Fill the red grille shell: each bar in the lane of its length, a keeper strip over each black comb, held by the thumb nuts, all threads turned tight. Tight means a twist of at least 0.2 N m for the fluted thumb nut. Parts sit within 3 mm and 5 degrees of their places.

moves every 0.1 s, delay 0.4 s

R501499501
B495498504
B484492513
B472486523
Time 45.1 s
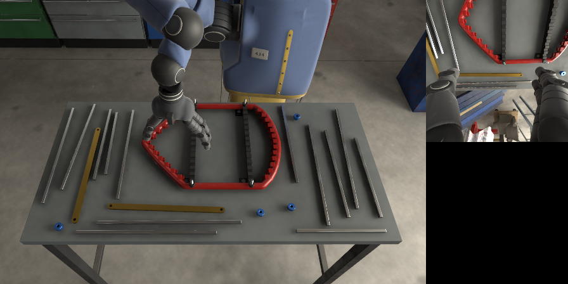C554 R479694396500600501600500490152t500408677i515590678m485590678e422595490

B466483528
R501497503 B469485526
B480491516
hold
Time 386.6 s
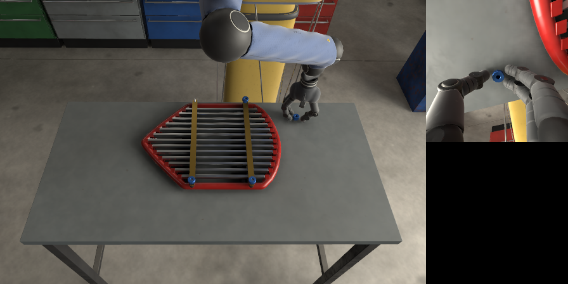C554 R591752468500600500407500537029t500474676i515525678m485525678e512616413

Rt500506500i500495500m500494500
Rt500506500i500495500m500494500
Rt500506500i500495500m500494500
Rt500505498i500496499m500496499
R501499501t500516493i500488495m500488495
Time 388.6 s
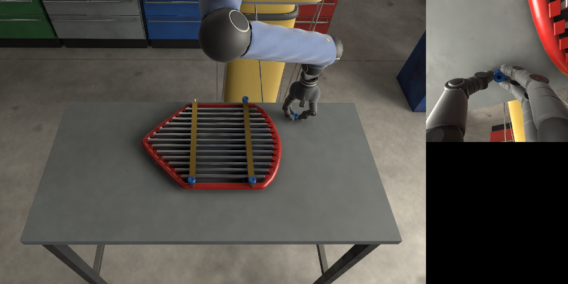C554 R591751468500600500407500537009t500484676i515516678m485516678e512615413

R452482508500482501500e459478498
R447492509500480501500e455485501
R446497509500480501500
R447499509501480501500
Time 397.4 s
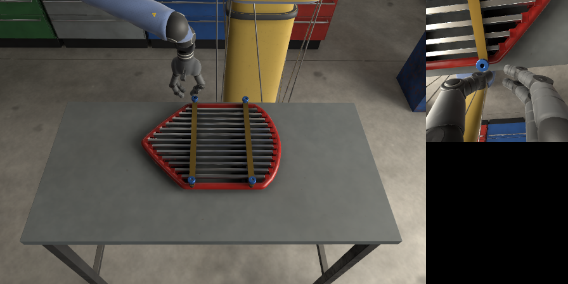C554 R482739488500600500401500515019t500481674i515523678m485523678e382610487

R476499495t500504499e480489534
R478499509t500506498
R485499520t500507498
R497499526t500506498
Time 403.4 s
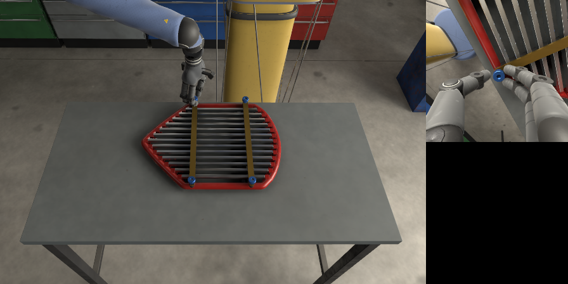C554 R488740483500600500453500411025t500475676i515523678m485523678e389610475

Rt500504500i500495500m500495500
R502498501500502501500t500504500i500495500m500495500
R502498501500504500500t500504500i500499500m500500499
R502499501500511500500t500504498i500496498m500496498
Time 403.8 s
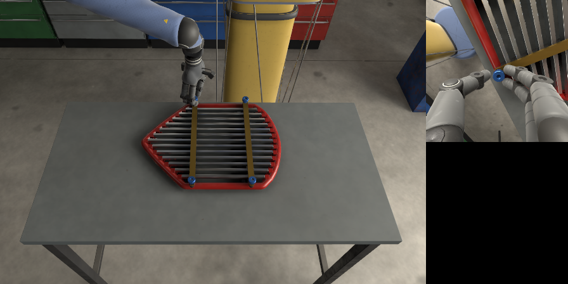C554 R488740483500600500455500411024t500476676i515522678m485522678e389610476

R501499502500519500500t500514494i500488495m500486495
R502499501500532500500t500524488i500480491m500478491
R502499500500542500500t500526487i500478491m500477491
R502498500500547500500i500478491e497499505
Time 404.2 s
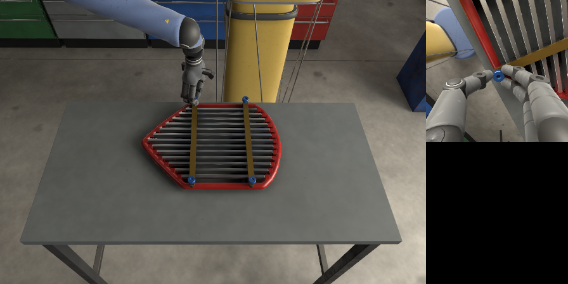C554 R488740483500600500452500412016t500480677i515519679m485520679e389610475

R502498500500548500500i500479491
R502498500500549500500e496498505
R501498500499549500500
R501498500499549500500
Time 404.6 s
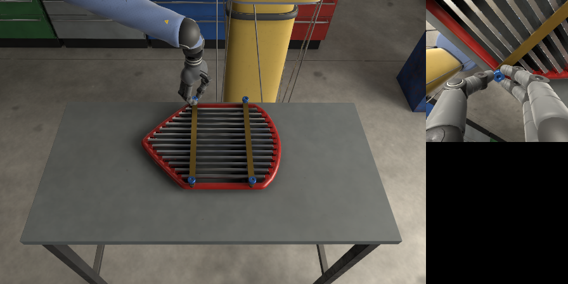C554 R489740483500600500420500440010t500483675i515516677m485516677e389611476

R501498501500549500500e495498506
R501498501500548500500
R501498501500549500500
R501498501500550499500e494498510
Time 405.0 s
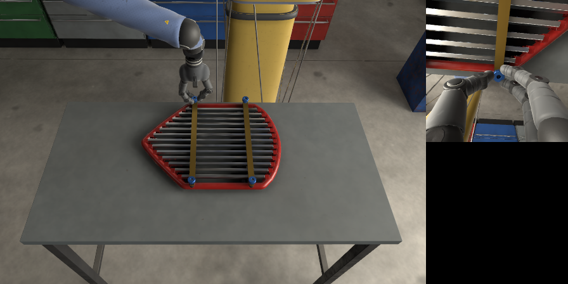C554 R489740482500600500400500507009t500483675i515516677m485516677e389612476

R500498501500550499500
R500498501500550500500
R501498502500551500500e497500507
R501498502499551500500
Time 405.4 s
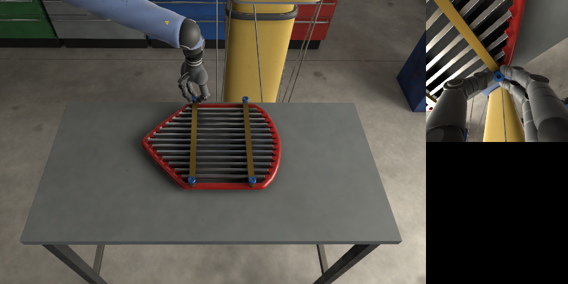C554 R488740481499600500429499570009t500483675i515515677m485516677e389612476

R501498502499551500500
R501498502500540500500e495499507
R501498502500520500500
hold
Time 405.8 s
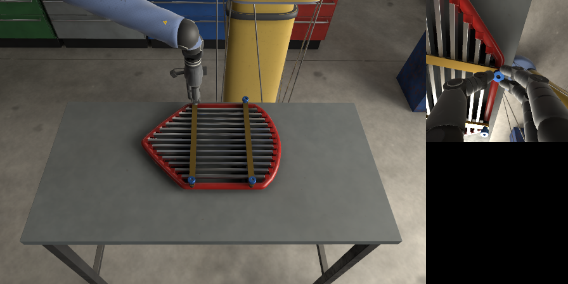C554 R488740481500600501495499600009t500483675i515515677m485515677e388612478

R502498501
hold
R502498501500509500500
R501498502500526500500
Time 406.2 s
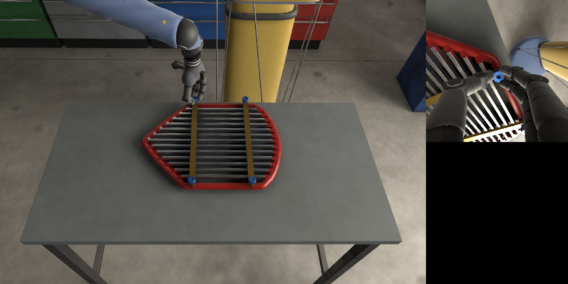C554 R487740481500600500547500588009t500483675i515515677m485515677e387612479

R501498502500540500500e495498507
R501498502499547500500
R501498502499540500500
R502498502500522500500
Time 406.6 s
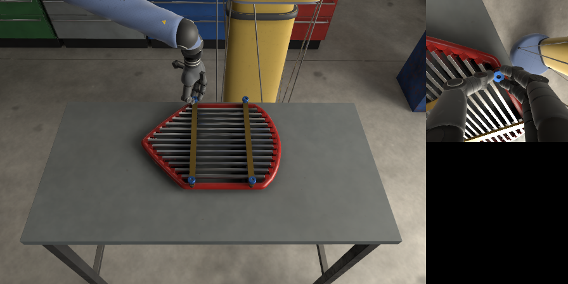C554 R487740481500600500556500583009t500483675i515515677m485515677e387613479

hold
hold
R502498501500517500500e497497504
R502498502500535500500
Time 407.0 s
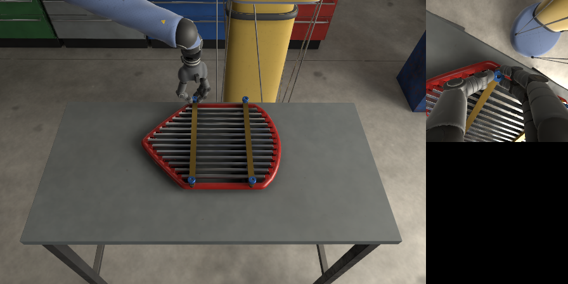C554 R487740482500600500592500539009t500483675i515514677m485516677e387613480

R502498502500546500500e496499506
R502498502500547500500
R502498502499532500500t500526487i500482492
R502498501499514500500
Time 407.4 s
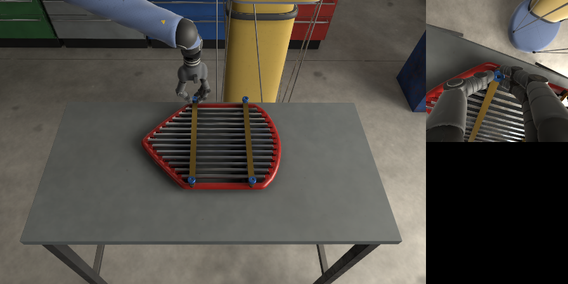C554 R487740482500600500598500522009t500483675i515514677m485516677e387613480

hold
hold
R502498501500517500500e499496502
R502498501500535500500
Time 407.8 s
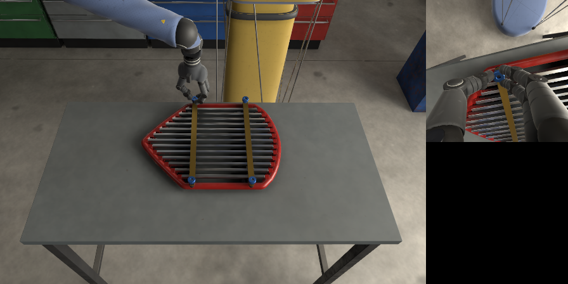C554 R487740483500600500595500470009t500483675i515513677m485517678e386614481

R502498501500545500500i500484493m500477490
R502498501500547500500
R502498501500534500500e497498504
Rm500474489
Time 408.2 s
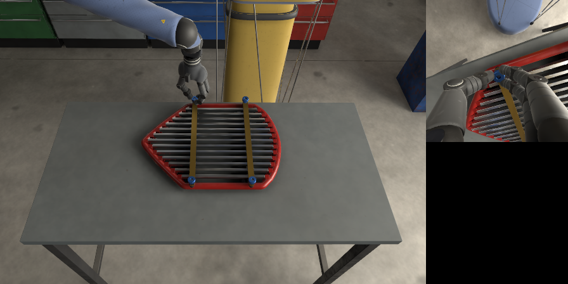C554 R487740483500600500589500454009t500483675i515513677m485517678e387614480

Rt500525487i500488494m500473488
hold
Rt500522490i500491496m500476490
Rt500509496i500496498m500490496
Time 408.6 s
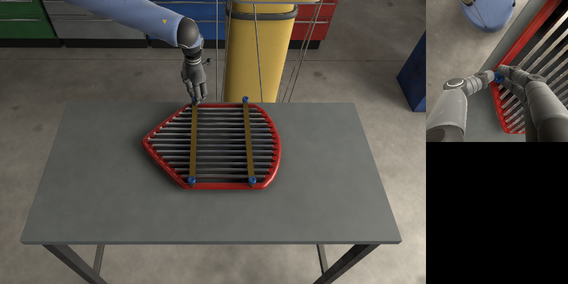C554 R488740483500600500553500415008t500484675i515510676m485520678e387615480

Rt500499500i500501500m500500501
Rt500498500i500502500m500501500
Rt500497500i500503500m500502500
Rt500497500i500504500m500503500
Rt500489500i500516500m500510499
Rt500481501i500529501m500517499
R500499500500500500500t500475501i500532500m500522499
Rt500473501i500532500m500524500
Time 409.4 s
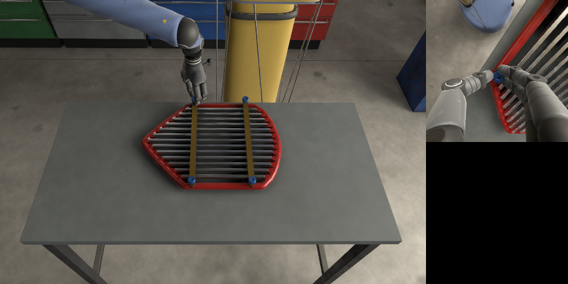C554 R488740483500600500553500415014t500480675i515512676m485523679e387614480

Rt500473500i500526500m500525500
Rt500474500i500525501m500526500
Rt500474500i500522501m500527500
Rt500473499i500520501m500524500
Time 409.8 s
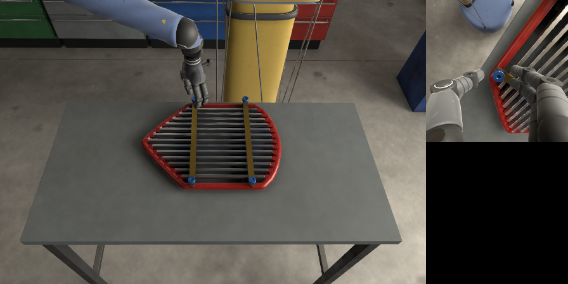C554 R487740483500600500552500415062t500457677i515542677m485542678e387614480

Rt500482500i500516501m500519500
Ri500511500m500510499
Rt500496500i500507499
Ri500504499
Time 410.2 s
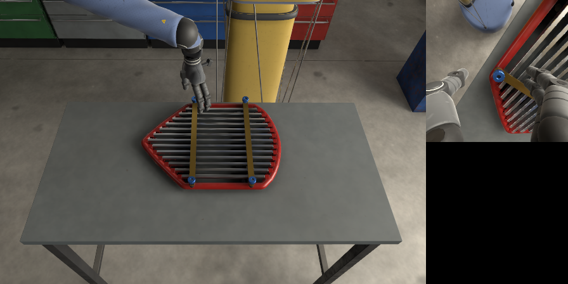C554 R488740483500600500552500415130t500423677i515574679m485576679e387614480

Rt500499500
hold
R501498501t500501500
R501497501
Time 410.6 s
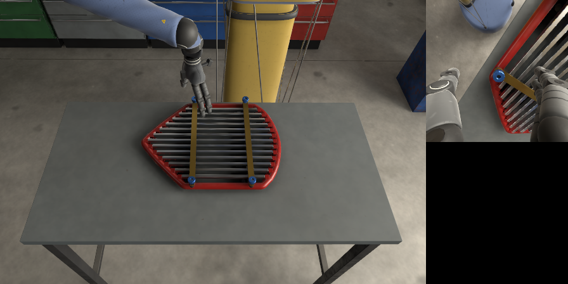C554 R487740483500600500552500415152t500408677i515589678m485590678e387614480

R501495501
R502492501
R502489501
R501484501
R501478500
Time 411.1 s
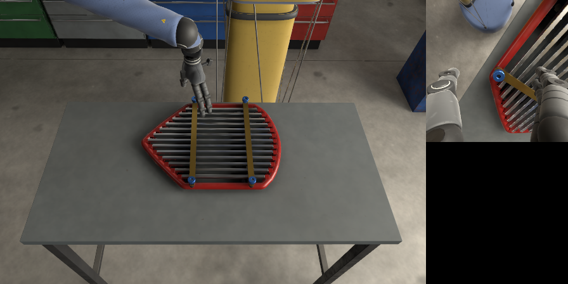C554 R487740483500600500553500415152t500408677i515590678m485590678e387614481

R502469494
R502463485e497476498
R502466470e499473494
R501476457e501475492
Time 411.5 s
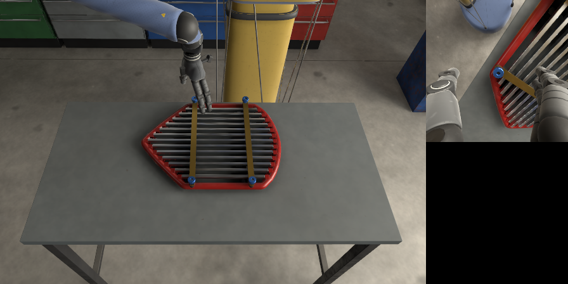C554 R487735483500600500552500415152t500408677i515590678m485590678e386612481

R501486449
R501493447
R501497449
R501499452
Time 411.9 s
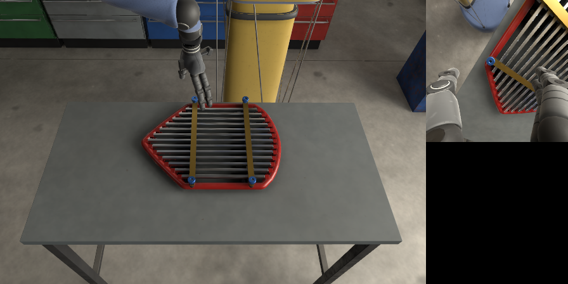C554 R488721474500600500553500415152t500408677i515591678m485590678e386603478

R501499461e506495491
R501498471
R502498484
R501498495
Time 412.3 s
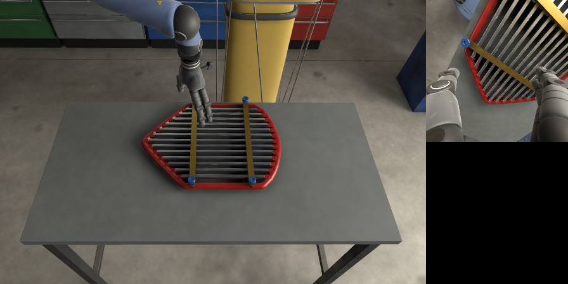C554 R488719452500600501553501415152t500408677i515591678m485590678e389598473

hold
hold
hold
R502499501
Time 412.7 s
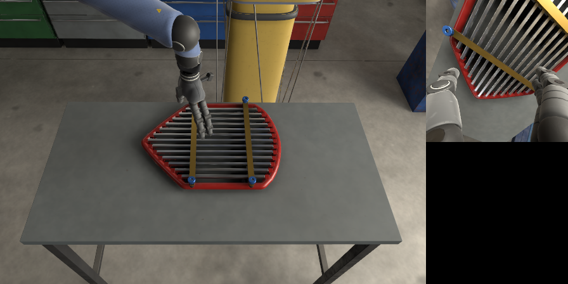C554 R488719441500600501553501415152t500408677i515591678m485590678e392596468

hold
hold
hold
hold
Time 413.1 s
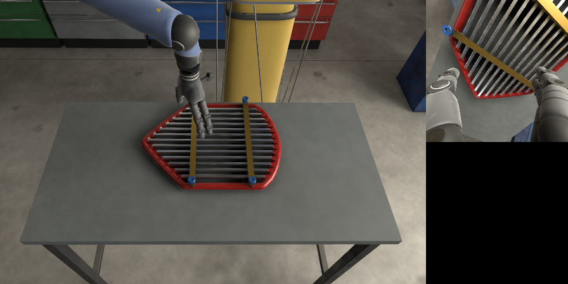C554 R488719441500600500553500415152t500408677i515591678m485590678e391596469

hold
hold
hold
hold
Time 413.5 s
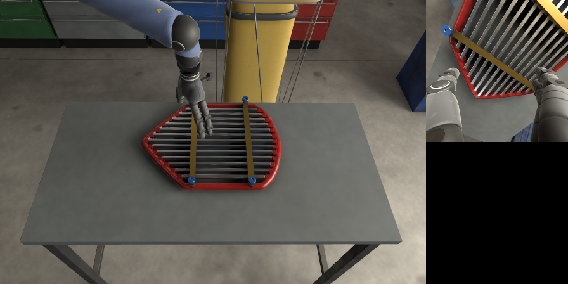C554 R488719441500600500553500415152t500408677i515591678m485590678e392596468

hold
hold
hold
hold
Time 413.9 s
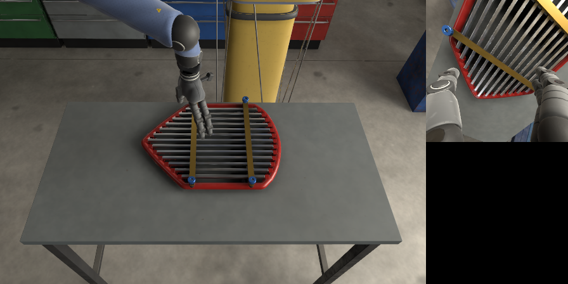C554 R488719441500600500553500415152t500408677i515591678m485590678e392596468

done
